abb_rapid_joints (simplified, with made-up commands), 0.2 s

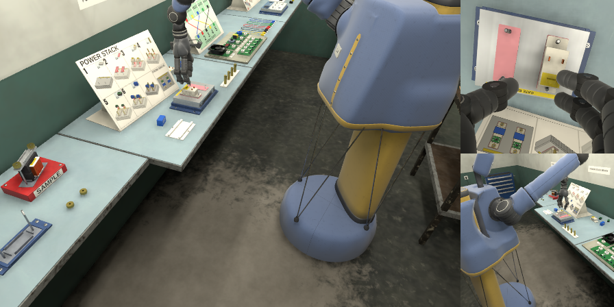R joints 123 25 -125 97 -68 31 86, 786 -142 945, -9 1 -100, 31 95 -2, 45, tips 0 -34 177, 15 33 178, -15 33 178. Torso joints 560. Base. Camera 752 1184 1579, -10 -77 -63, -99 11 3
MoveAbsJ [122.8,25.2,-125.2,97.3,-68.3,31.3,85.7], v10, fine, tool0;
g_MoveTo 44.7;
Set_thumb [0.0,-34.4,176.5];
Set_index [15.2,32.6,178.0];
Set_middle [-15.2,33.1,178.2];
Set_torso [560.4];
Set_base [0.0,0.0,0.0];

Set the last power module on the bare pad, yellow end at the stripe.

MoveAbsJ [125.8,31.2,-127.2,102.9,-64.8,20.6,70.7], v300, fine, tool0;
g_MoveTo 45.2;
Set_thumb [0.0,-34.5,176.5];
Set_index [15.2,32.3,177.9];
Set_middle [-15.2,32.7,178.2];
